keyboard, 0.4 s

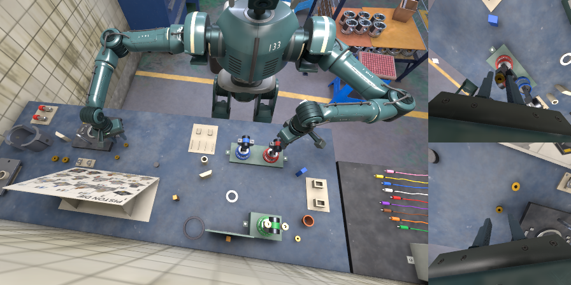R -474 795 386, -1 100 2, -94 0 -35, 36. L 259 697 311, 0 100 1, -89 1 -46, 28. Base. Camera 1697, -3 91 41, 100 4 0

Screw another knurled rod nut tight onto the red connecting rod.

L> q37 x12
